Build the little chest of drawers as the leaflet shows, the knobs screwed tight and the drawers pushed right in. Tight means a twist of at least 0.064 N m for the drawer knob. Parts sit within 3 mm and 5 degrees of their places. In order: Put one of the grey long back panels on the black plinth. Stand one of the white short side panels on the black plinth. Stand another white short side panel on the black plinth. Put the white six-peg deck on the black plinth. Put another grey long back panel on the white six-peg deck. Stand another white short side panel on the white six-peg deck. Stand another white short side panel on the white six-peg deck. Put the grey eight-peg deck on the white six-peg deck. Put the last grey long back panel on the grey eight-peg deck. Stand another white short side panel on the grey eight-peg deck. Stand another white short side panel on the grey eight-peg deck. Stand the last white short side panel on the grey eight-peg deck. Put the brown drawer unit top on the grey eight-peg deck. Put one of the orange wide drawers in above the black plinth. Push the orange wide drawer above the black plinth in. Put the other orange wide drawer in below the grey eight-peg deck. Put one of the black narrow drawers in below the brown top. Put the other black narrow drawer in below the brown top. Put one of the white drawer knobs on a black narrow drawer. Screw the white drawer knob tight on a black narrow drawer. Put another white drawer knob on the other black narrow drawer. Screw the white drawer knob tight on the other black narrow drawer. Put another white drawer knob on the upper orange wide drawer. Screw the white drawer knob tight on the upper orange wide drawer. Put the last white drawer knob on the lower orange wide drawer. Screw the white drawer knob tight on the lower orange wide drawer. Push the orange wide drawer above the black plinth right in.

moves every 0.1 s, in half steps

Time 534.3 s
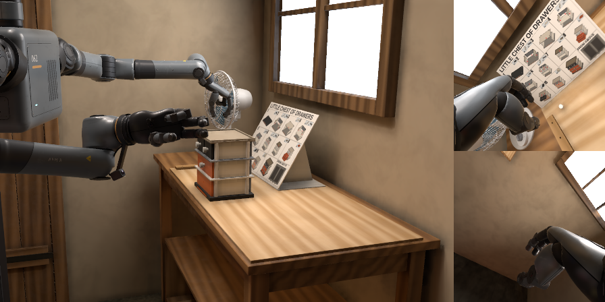C512 R481534477552488416583485554050t517514624i527580625m506580625r487540567e374529442 L493561739492599514405496469032t517477624i526428624m506429625r487459566e390514691

L571484511472498486500
L553488510480498489500
L529492506489498494500
L510496502
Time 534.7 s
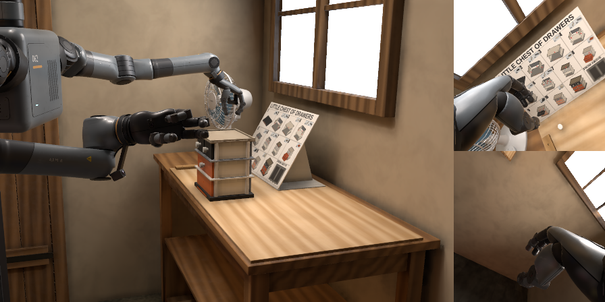C512 R481534477552488416583485554050t517514624i527580625m506580625r487540567e374529442 L503559739498600500405498469032t517477624i526428624m506429625r487459566e407515684

hold
hold
hold
hold
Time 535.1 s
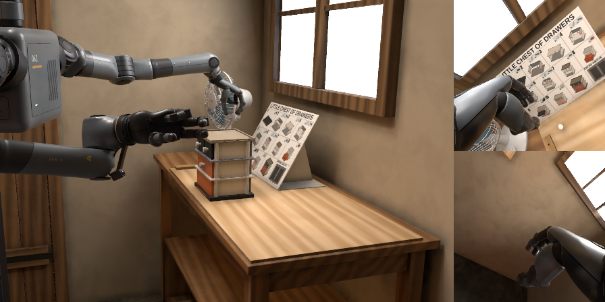C512 R481534477552488416583485554050t517514624i527580625m506580625r487540567e374529442 L503559740498600501405498468032t517477624i526428624m506429625r487459566e407515684

R500502500
R500508500e500508500 L500506500e500506500
R500518500e500520500 L500518500e500518500
R500530500e500532500 L500532500e500532500
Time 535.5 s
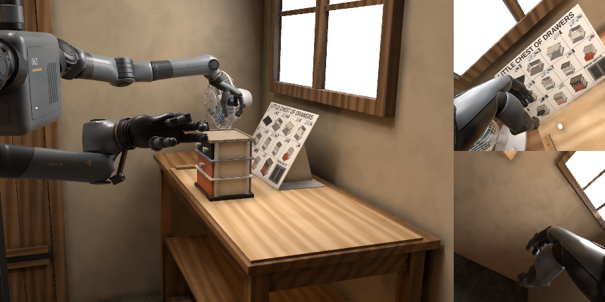C512 R481537477552488416583485554050t517514624i527580625m506580625r487540567e374531442 L503562740498600501405498468032t517477624i526428624m506429625r487459566e407517684

R500542500e500540500 L500542500e500540500
R500552500e500546502 L500552500e500544500
R500548500e500544502 L500548500e500542500
R500540500e500540500 L500540500e500540500
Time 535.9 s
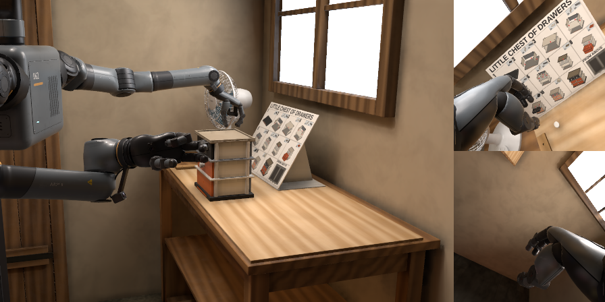C512 R481547477552488416583485554050t517514624i527580625m506580625r487540567e374540443 L503573740498600501405498468032t517477624i526428624m506429625r487459566e407526683

R500538500e500540500 L500538500e500540500
R500540500e500540500 L500540500e500540500
R500540500e500540500 L500540500e500540500
R500538500e500540500 L500538500e500540500
